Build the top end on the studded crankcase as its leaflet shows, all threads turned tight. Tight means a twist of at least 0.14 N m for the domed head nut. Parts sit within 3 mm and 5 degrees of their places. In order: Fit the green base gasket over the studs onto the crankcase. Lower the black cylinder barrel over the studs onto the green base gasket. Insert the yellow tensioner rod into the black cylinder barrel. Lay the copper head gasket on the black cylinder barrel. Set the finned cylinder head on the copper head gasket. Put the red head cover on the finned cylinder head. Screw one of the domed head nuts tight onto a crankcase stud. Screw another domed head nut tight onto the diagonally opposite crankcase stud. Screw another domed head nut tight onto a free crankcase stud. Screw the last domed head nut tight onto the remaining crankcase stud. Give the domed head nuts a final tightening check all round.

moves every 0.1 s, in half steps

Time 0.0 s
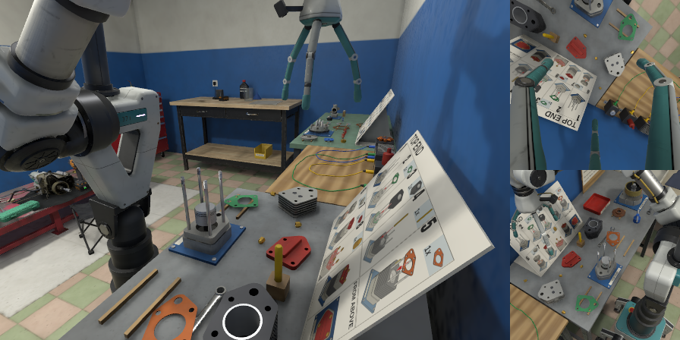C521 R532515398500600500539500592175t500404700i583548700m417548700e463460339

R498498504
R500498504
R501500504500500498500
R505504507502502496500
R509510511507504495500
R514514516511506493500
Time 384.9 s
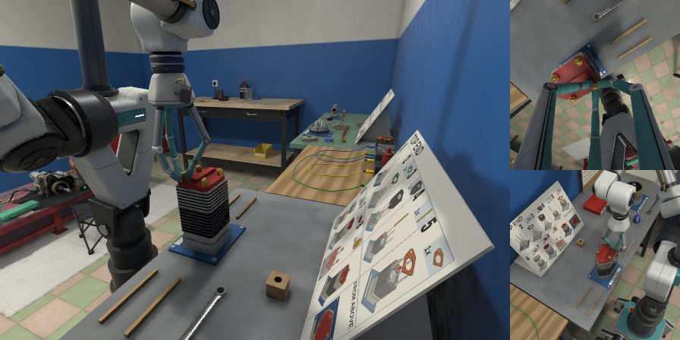C521 R459551379500600500400500504008t500489698i509505699m491506699e433466295

R500498502500628500500t500511496i484492493m514489493
R500498502498628500500t500509497i487494495m511490495e455456521
R500498504498626500500t500507498i489495496m510491496e466466516
R500498504498614500500t500508498i488493495m511490495e477480509
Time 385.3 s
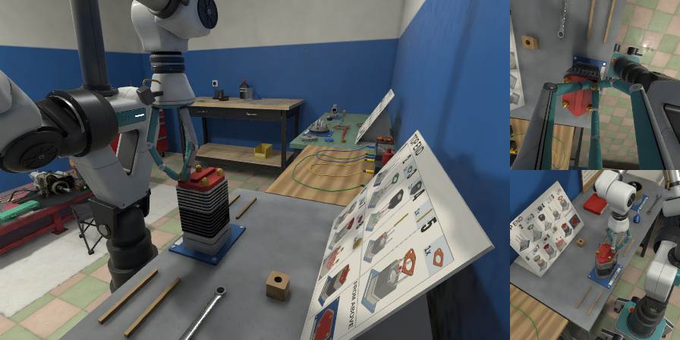C521 R459551379500600500433500575008t500489698i509506699m491506699e426457300

R500498502500596500500t500510497i486492494m513490494e486494498
R502498502500560498500t500511496i485492493m514490493
R500498502500528498500
hold
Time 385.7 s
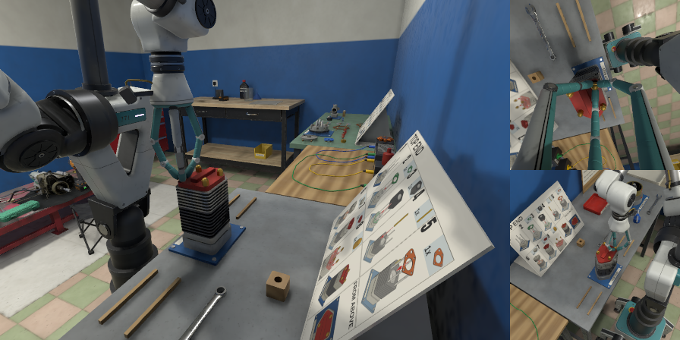C521 R459551379500600500472500596008t500489698i509505698m491506698e424456301

hold
Rt500506498i490495496m508492496
R500498502500494500500t500505498i491496497m507494497
R500494502500472500500t500502499i497499499m503498499
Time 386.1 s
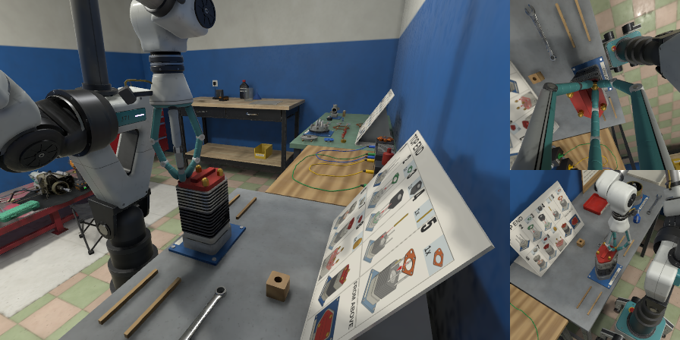C521 R459551379500600500472500596008t500489698i509506699m491506698e424456300

R500488502500444500500t500499500i501500500m500501500
R500486502500412500500i501500500m499501500
R500486504498390500500t500499500i501500500
R500492504498378500500t500499500
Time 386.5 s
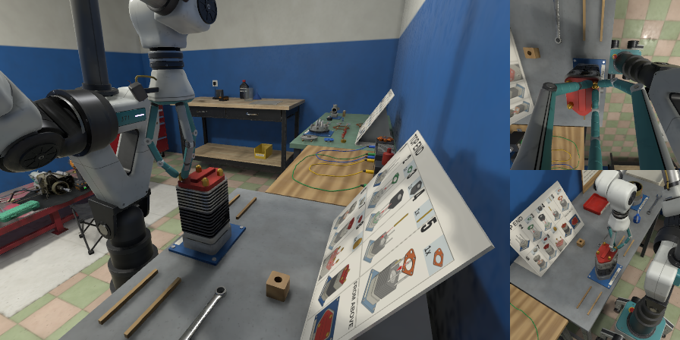C521 R459549379500600500430500572012t500488698i511507699m490507699e428461297

R500496504498374500500m499500500e539550477
R498498504500372502500t500498500i502500500m498501500
R498498502500372500500t500498501i502501500e533552480
R500498504500372500500t500498501m498501500
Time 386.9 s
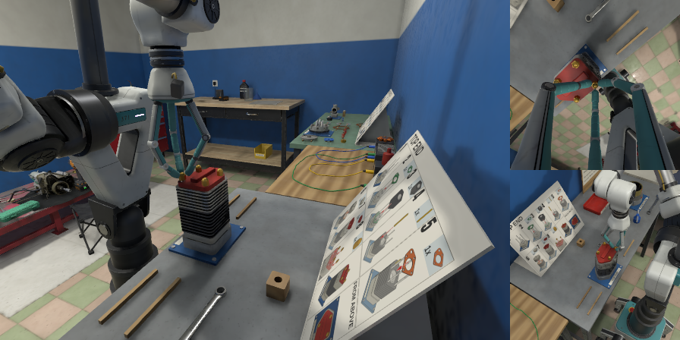C521 R459549379500600500400500499015t500486699i512507699m488508699e436470294

R500498502500372500500m499500501
R498498504498370500500e534548488
R500498504498370500500
R498498504500372500500
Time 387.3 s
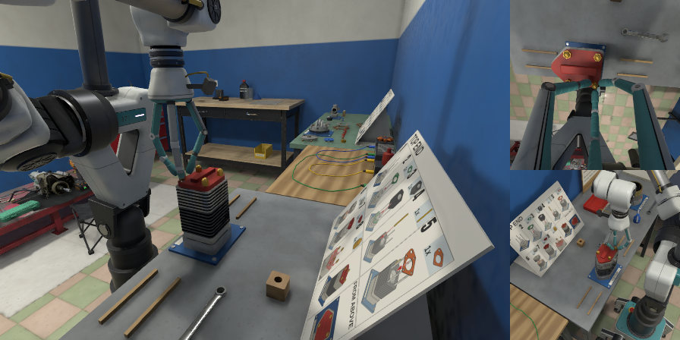C521 R459549379500600500425500434017t500485699i513508699m487508700e443479292

R500500504500372500500e530554488
R500500502500372500500
R498498502500372500500
R498498504498372500500e534554500
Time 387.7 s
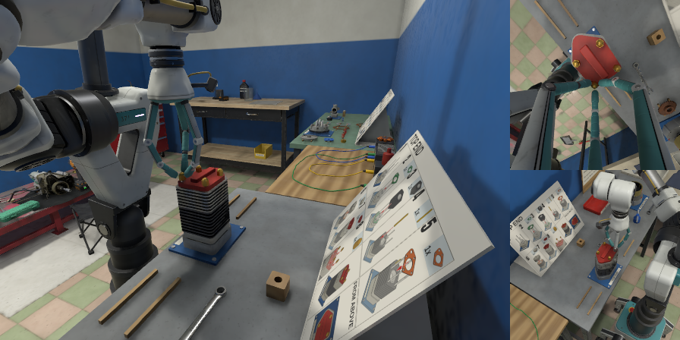C521 R459549379500600500496500400017t500485699i513508699m487508700e450488292

R500500504498372500500
R500502504498372500500e532554504
R500506504500374502500e514536498
R498510502500384502500e503522494
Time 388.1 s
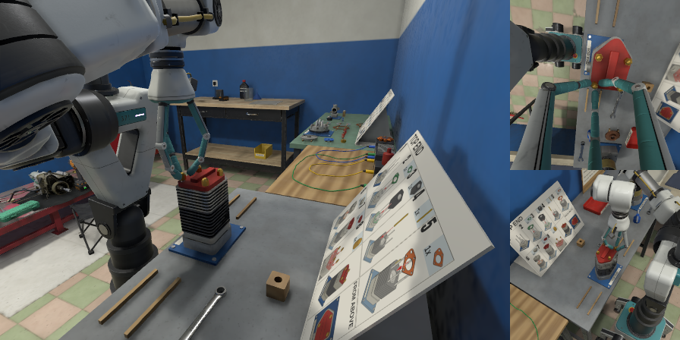C521 R459549379500600500570500428017t500485699i513508699m487508700e456497293

R498510502500402500500e497516492
R498506502500438500500e497512494
hold
hold
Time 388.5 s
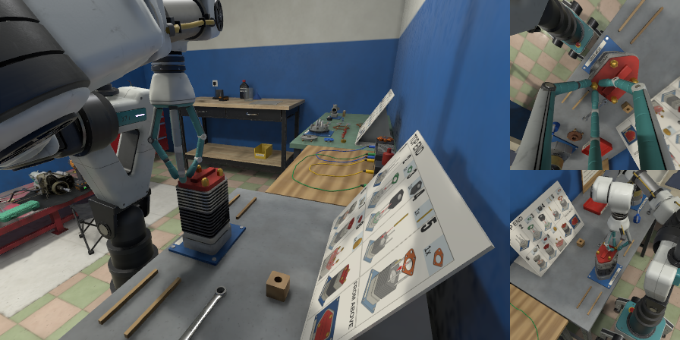C521 R459551379500600500597500476017t500485699i513508699m487508700e456498293

R498500504
hold
Rt500502500i499499500m503498499
R500498504500504500500t500505500i497498500m505497499
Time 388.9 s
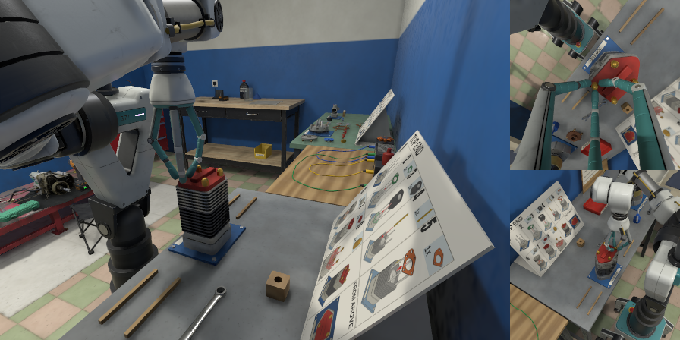C521 R459551379500600500597500476017t500485699i513508699m487508700e456498293

R500498504500510500500m504497500
R500498504500532500500t500501500i497498500
R500498504498558500500t500504499i497498499m504498499
R500498504498588500500t500509496i491495496m511494495e471464488
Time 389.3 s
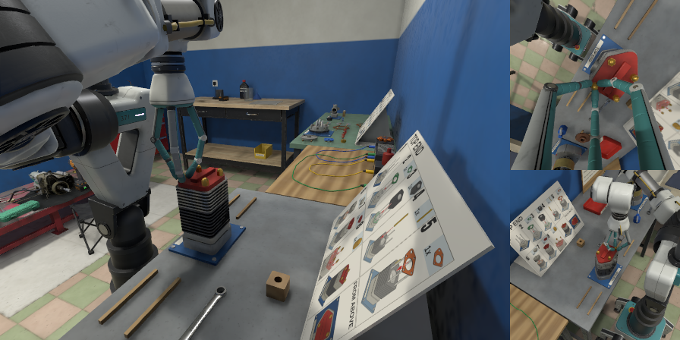C521 R459551379500600500591500459011t500487700i511506699m490506700e455496293

R500498504500610498500t500513495i486493494m514491493
R500498502500624498500t500509497i490495496m511492495
R500498502500628498500t500510496i489494495m512492494e457454489
R500498504500628500500t500507498i492496497m509493496
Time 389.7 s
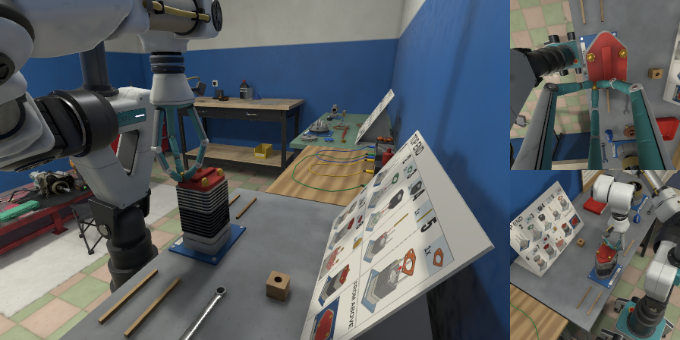C521 R459551379500600500540500408004t500491698i507504698m493504698e449488292

R500498504500626500500t500508497i492496497m510493495
R500498504500626500500t500507498i493497498m509494496e460458495
R500498502500628500500
R500498502500628498500t500506498m510493496e456456501
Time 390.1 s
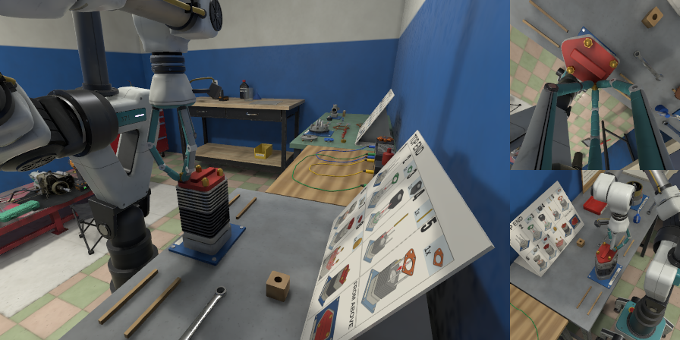C521 R459551379500600500462500408006t500490699i508505698m492505699e443479292

R500498502500628498500t500508497i490494496m512491495
R500498504500628500500t500508497i490495496m511491495e457454505
R500498504500628500500t500510496i489494495m513490493
R500498504500628500500t500509497i490495496m511491495
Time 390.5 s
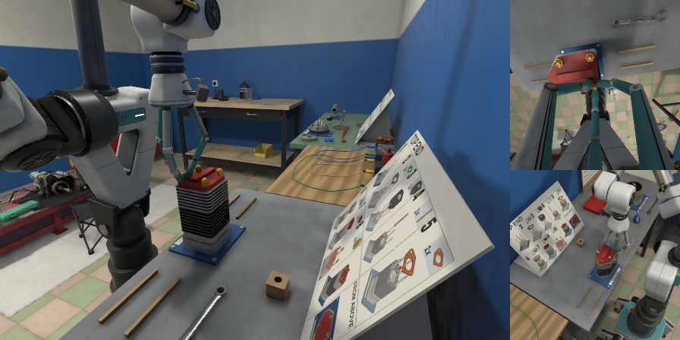C521 R459551379500600500407500464008t500490699i509506699m491506699e436470294

R500498502500626500500t500507497i491495496e456458513
R500498502500626500500
R500498502498628500500t500507498
R500498504498628500500t500509497i489494495m512490494e455454521
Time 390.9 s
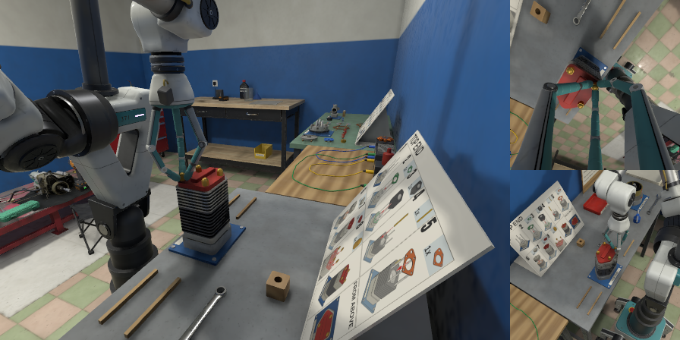C521 R459551379500600500406500533008t500489698i509506698m491506699e429461297

R500498504500626500500t500510497i487493495m514489493e464466516
R500498502500614498500t500512496i485492494m516488492e475482507
R500498502500596500500m515489493e488496499
R500498502500560500500t500507498i490496497m510492496
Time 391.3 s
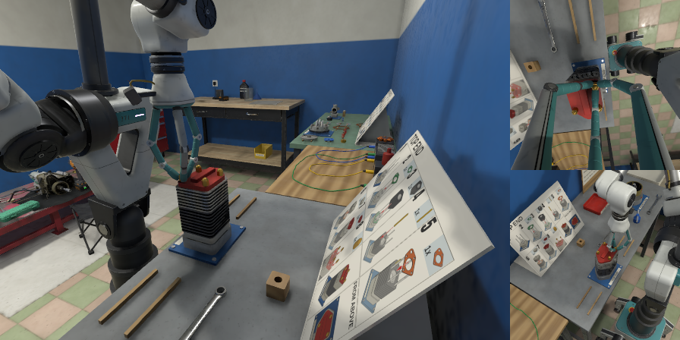C521 R459551379500600500461500592008t500490698i509505698m492506699e424456300

R500498502500528500500
hold
Ri490495496m510491495
hold
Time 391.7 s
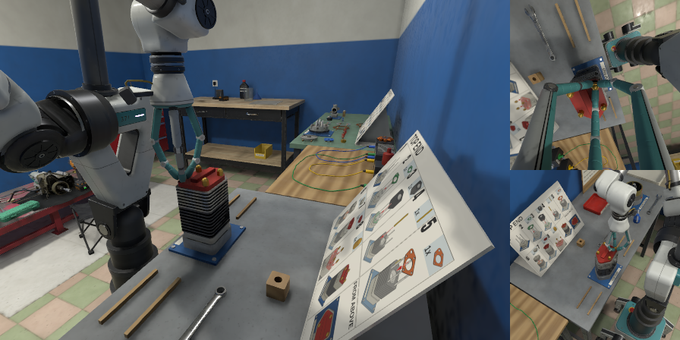C521 R459551379500600500472500596008t500489699i509506699m491506699e424456300

R500498502500496500500t500506498i492496497m508493496
R500494502500472500500t500502499i497499499m503498499
R500488502500444500500t500499500i501500500m499500500
R500486504500412500500t500498500i501500500m499501500
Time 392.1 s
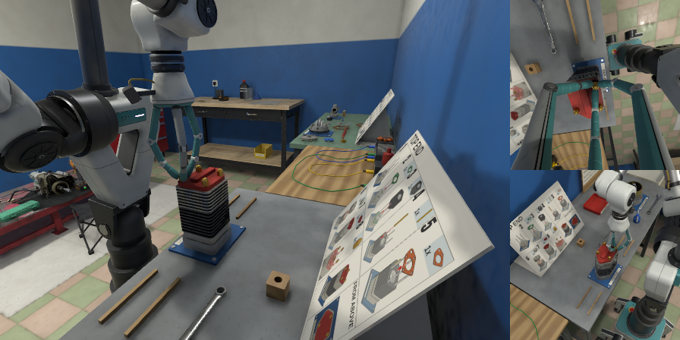C521 R459551379500600500458500591010t500489699i510507699m490506699e425458299

R500486504498390500500t500498500i502500500m499501500
R500492504498378500500e538548472
R500496502500372500500t500499500m498501500e535550476
R498498502500372500500t500498500
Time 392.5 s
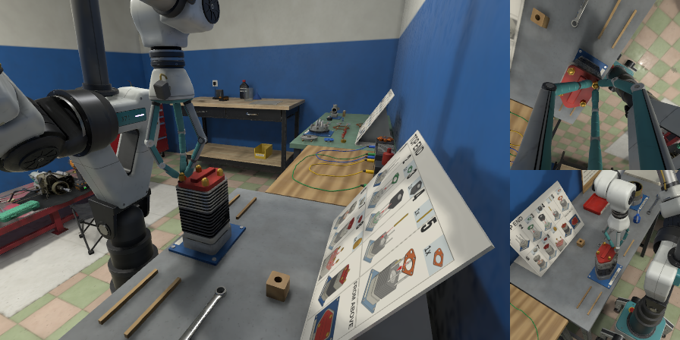C521 R459549379500600500404500529014t500487699i512507699m489507699e432466295

R498498504500372500500i501501500m498501500
R498498504500372500500e536554482
R500498504500372500500t500499501
R498498504500372500500e532550488
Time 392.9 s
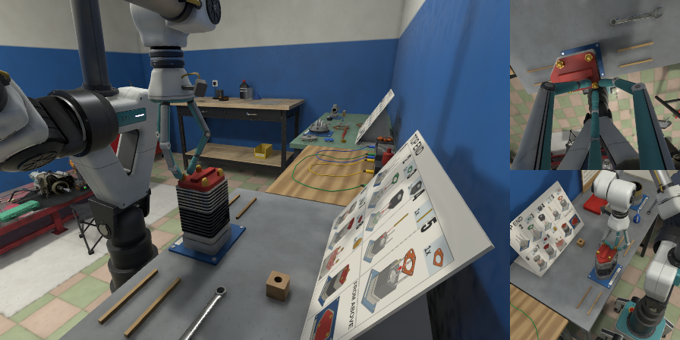C521 R459549379500600500413500451017t500485699i513508699m487508699e440475292

R498498504498372500500
R498498504498370500500
R500500504500370500500e533554492
R500500502500372500500
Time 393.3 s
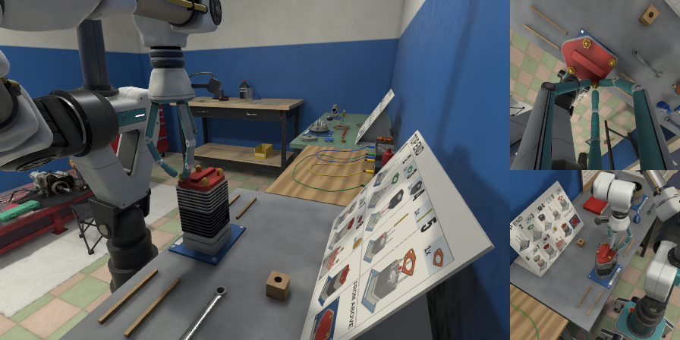C521 R459549379500600500476500403018t500484700i513508699m487508699e447484292

R500498502500372500500
R500498502500372500500e529554497
R500500504500372500500
R500502502500372500500e528554501
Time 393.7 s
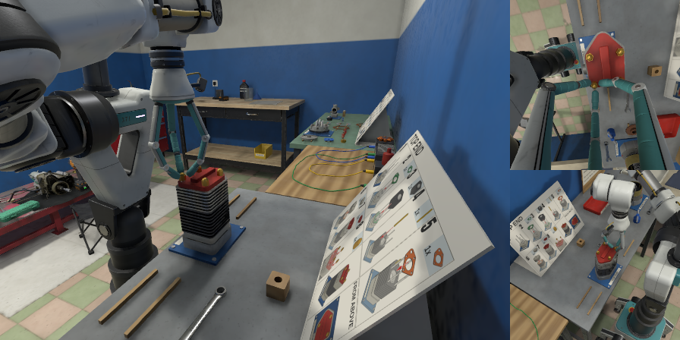C521 R459549379500600500545500411018t500484700i513508699m487508699e453493292

R498506504500374500500e514530500
R498508504498386500500
R498510504498404500500e503518494
R500508502500438500500e497512494
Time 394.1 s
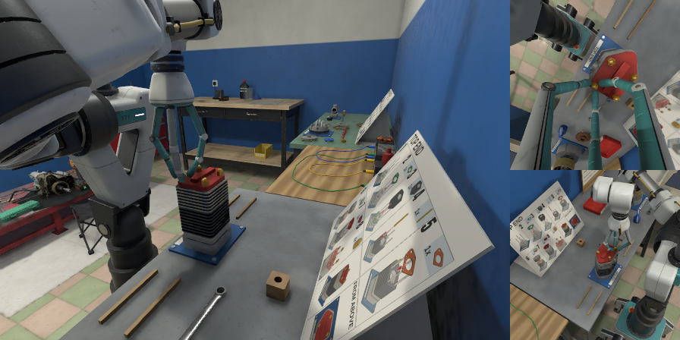C521 R459550379500600500593500464018t500484700i513508699m487508699e457498293

R500504504500470500500
hold
hold
hold
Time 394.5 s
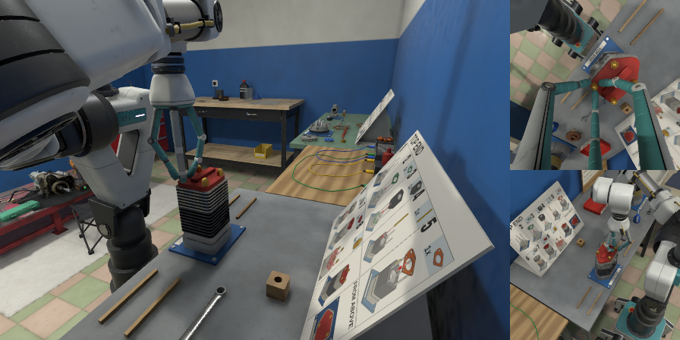C521 R459551379500600500597500476018t500484700i513508699m487508699e456498293

R498498502500504500500t500505500i497498501m503497501
R498498502500512500500
R498498502500534500500t500505500i496498500m504497500
R500498502500560500500t500503498i497498498m503498498
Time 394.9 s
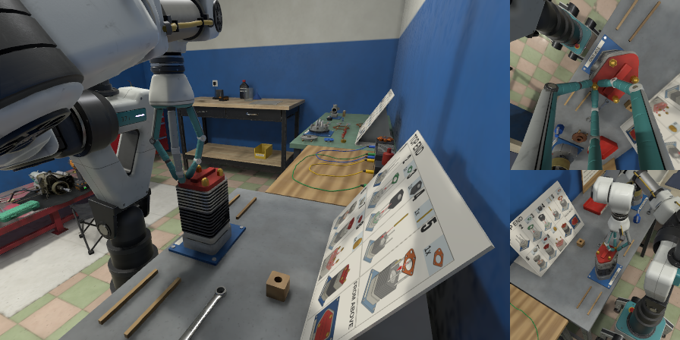C521 R459551379500600500595500468011t500488700i511506700m490506700e456497293

R500498504500588500500t500508497i491495496m509495496e469466488
R500498504500610500500t500513495i485492493m514491493
R500496504500622500500t500514495i484491493m515491493
R500496502500626500500t500513495m515491493e459454491
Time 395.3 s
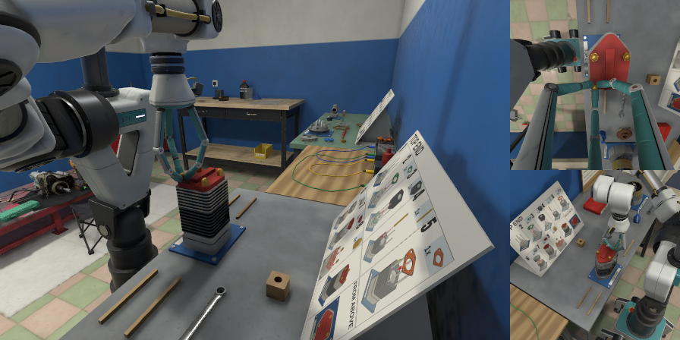C521 R459551379500600500549500413006t500491698i508505698m492505698e451490292

R500496502500628500500t500512496m515491494
R500498504500628500500
R500498504500628500500i487494495e460456497
R500498502500628500500
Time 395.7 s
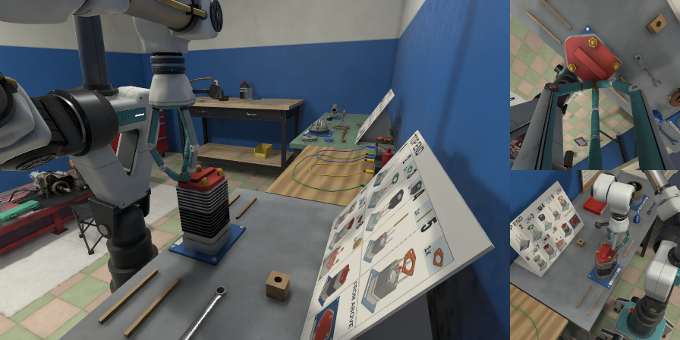C521 R459551379499600500471500404005t500491699i508504698m492505699e445481292

R500498502498628498500m514489493
R500498502498626500500e459456503
R500498502500626500500
R500498504500628500500
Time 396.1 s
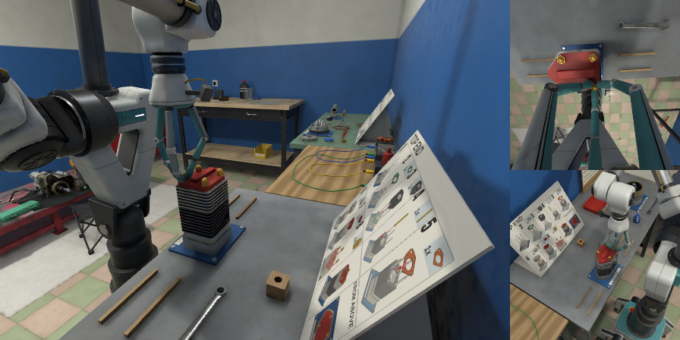C521 R459551379500600500416500446007t500490699i508506699m491505699e438472293

R500498504500628498500e457456509
R500498504500628500500
R498498504500626500500i485491493e454454515
R500498502500626500500
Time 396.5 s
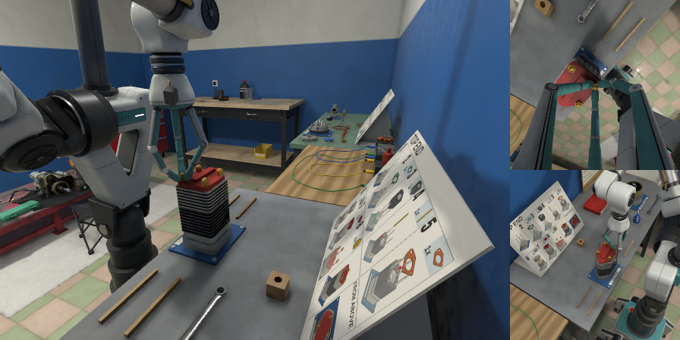C521 R459551379500600500406500533008t500490699i509506699m491506699e431464296

R500498504498628500500
R500498504498626500500e466466516
R500498504500614500500e475480509
R500498502500596500500e484494500
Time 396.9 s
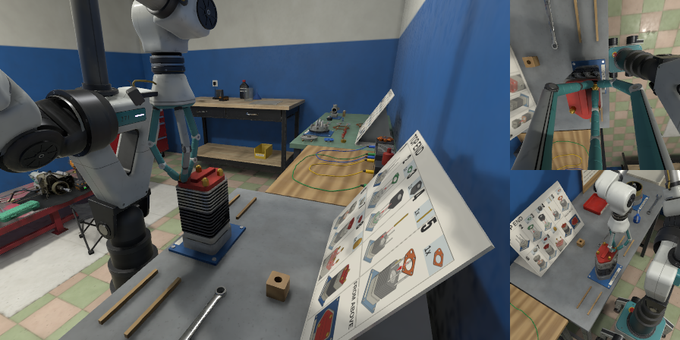C521 R459551379500600500454500589008t500490699i509505699m491506699e425456300

R500498502500562500500
hold
R500498504
hold
hold
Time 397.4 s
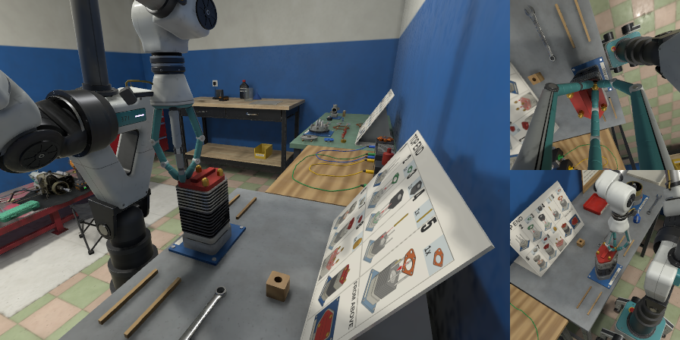C521 R459551379500600500472500596008t500490699i509506699m491506699e424456301

hold
R500492504500472500500t500509496i488494495m511491495
R500488504500442500500t500503499i496498499m504497499
R500486504500410500500t500499500i501500500m500501500
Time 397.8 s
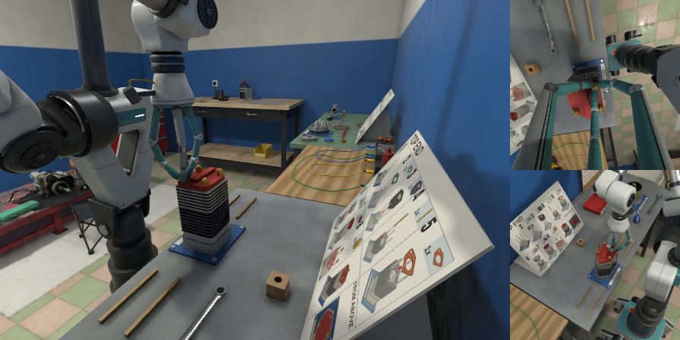C521 R459551379500600500452500587009t500489699i509507699m490505699e426457300

R500484502500390498500t500499500i502500500m500502500
R500488504500378500500t500498500i502500500m499502500
R500496502500372500500t500498500i502501500m498502500e535550474
R500498502500372500500t500497500i502501500
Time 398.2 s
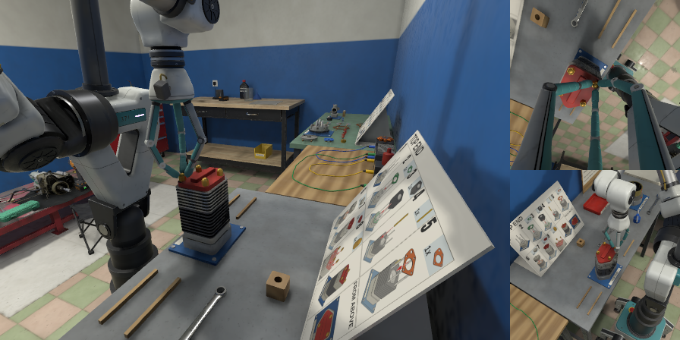C521 R459549379500600500404500529014t500487699i511507699m489507699e432466295

R498498502500372500500m498501500
R498498504500372500500i501500500
R500500504498372500500i501500500e536550486
R500500504498372500500m499500500
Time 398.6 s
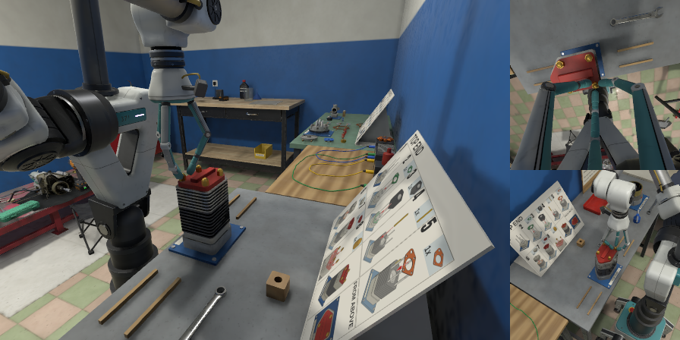C521 R459549379500600500413500451017t500485699i513507699m487508699e440475293

R498498504500372500500e529548490
R498498504500372500500
R500498502500372500500t500499500
R498498502500370500500e531556492
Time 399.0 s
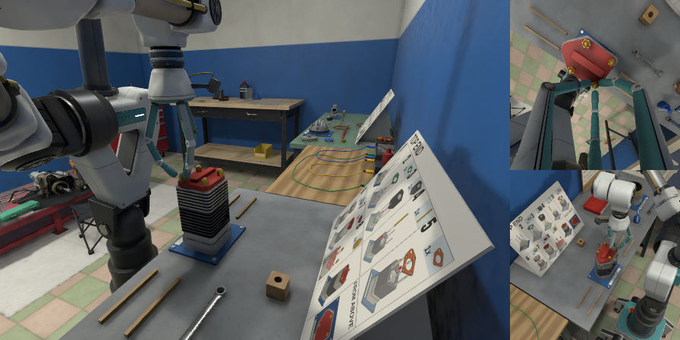C521 R459549379500600500476500403017t500485699i513507699m487508699e447483292

R500498502500370500500
R500500504500372500500
R498500504500372500500e530554502
R500502504498372500500
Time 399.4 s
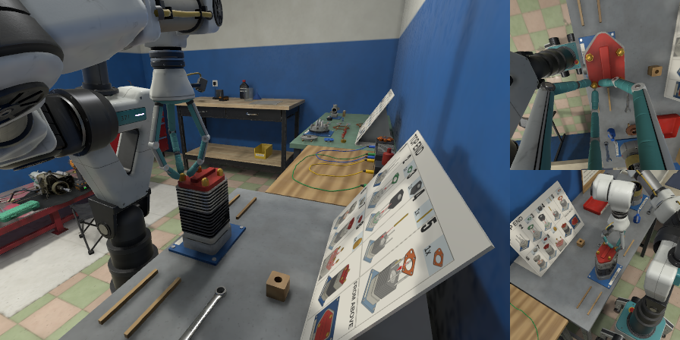C521 R459549379500600500554500416018t500484699i513507699m487508699e453493292

R498506504498374500500e511530495
R498512504500386500500e506526497
R500510502500404500500e505526495
R498506502500438500500
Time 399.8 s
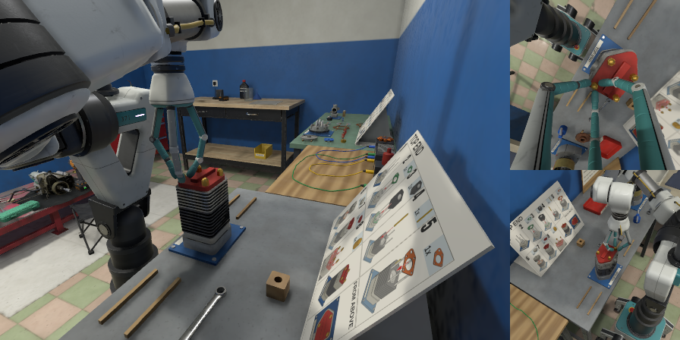C521 R459551379500600500595500469018t500484699i513507699m487508699e456498293

hold
hold
hold
hold
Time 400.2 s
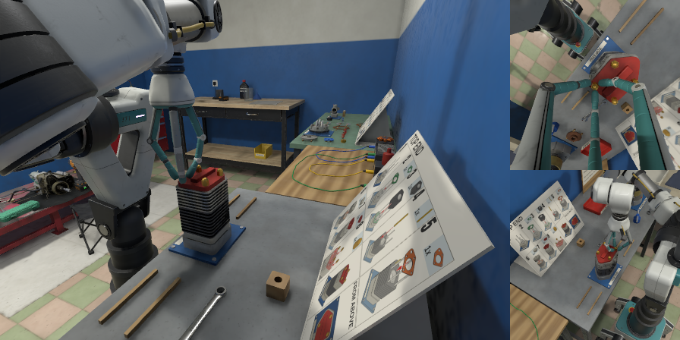C521 R459551379500600500597500476018t500484699i513507699m487508699e457500293

R500498504500504500500t500502500i498499500m502499500
R500498504500510500500t500504500i496498500m504497500
R500498504500532500500
R500498502500558500500t500504500i497498500m504498500
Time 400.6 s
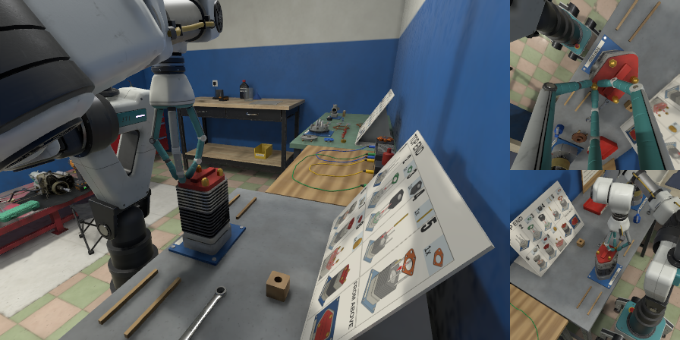C521 R459551379500600500595500468012t500487699i510506699m489506700e457499293

R500498502500588500500t500502499i497498499m504498498
R498498502500610500500t500507497i490495496m510494495e463460487
R500498504500622500500t500512495i484492493m515490493
R500498504500628500500t500513495i483492493m515490493e457450489
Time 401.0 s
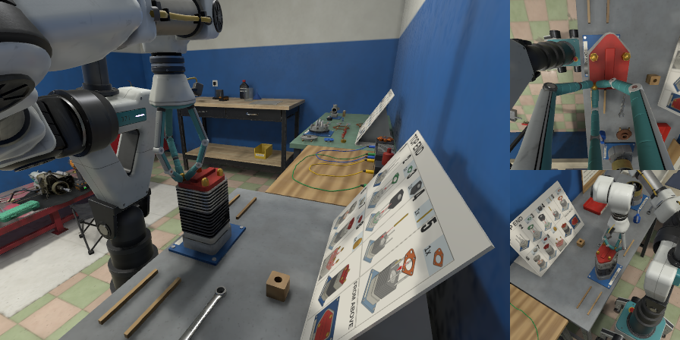C521 R459551379500600500549500413006t500490698i508504698m492505698e452492292

R500498504500628500500
R500496504500628500500t500507498i489494496m511492496
R498496504500626500500t500508498i488494495m512492495e460456497
R500498504500628500500t500506498i490495496m510493496
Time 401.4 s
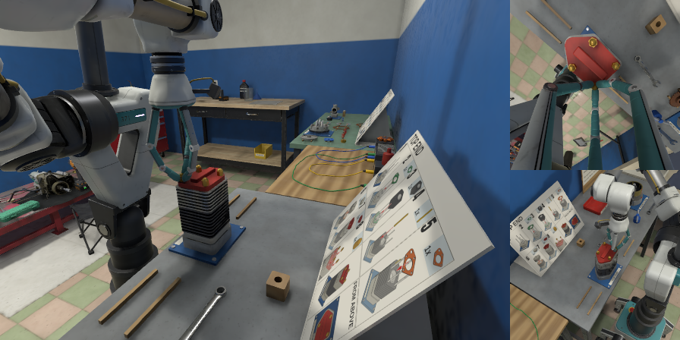C521 R459551379500600500471500404006t500490698i508504699m492505699e446483292

R500498504500628500500t500506498i491495496m509493496
R500498504498628500500i490495496m509492496e460454501
R500498502498628500500i488494495m510491495
R500498504498628498500i489495496
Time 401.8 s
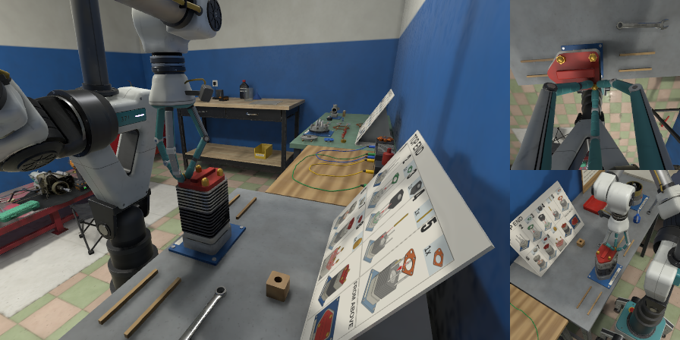C521 R459551379500600500416499446008t500489698i509505699m491506699e439474293

R500498504500626498500e455456507
R500498504500626498500t500508498i487493495m512491495
R500498504500628500500t500509497i485492494m514490494
R500498504500628500500t500511496i484491493m516489493e456458513
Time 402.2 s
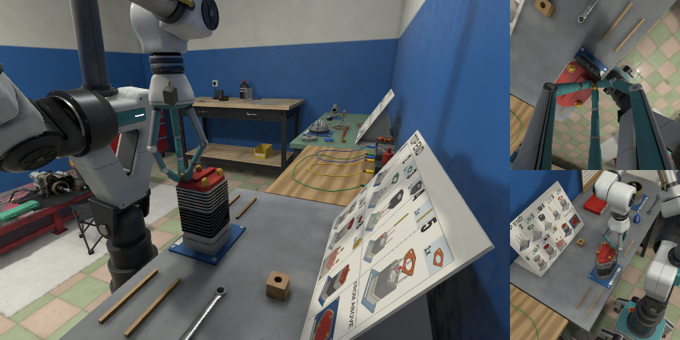C521 R459551379500600500406500533008t500489698i509505699m491506699e432465296

R502498502500628500500t500510497i485493494m513490494
R500498502500624500500t500511496i483492493m515489493
R500498502500614500500m515488493
R500498502500596500500t500508497i486493494m512490494e479484506
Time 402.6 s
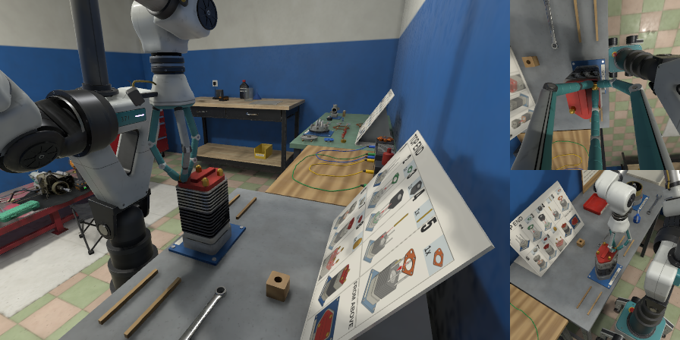C521 R459551379500600500454500589008t500490698i509505699m491506699e425457300

R500498502500562500500t500507498i488494495m511491495
Rt500508497i486493494m513490494
Rt500506498i488495495m510492495
Rt500508498i487493495m512491495
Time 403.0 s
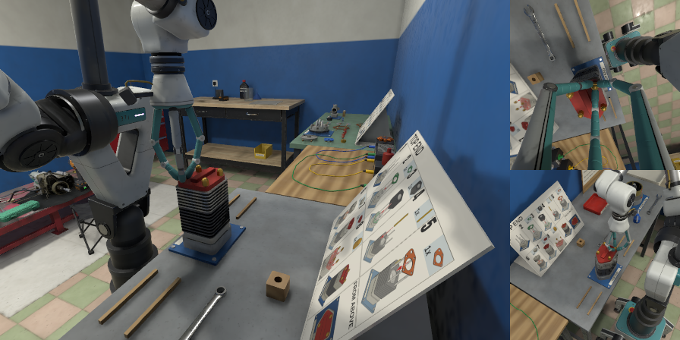C521 R459551379500600500473500596008t500489698i509505699m491506699e424456300

Rt500509497i485492494m513490494
R500496502498494500500t500508497i488494495m511492495
R500492502498472500500t500502499i496498499m504497499
R500488502500444500500t500499500i501500500m499500500
R500484502500412500500t500498500i501500500m499501500
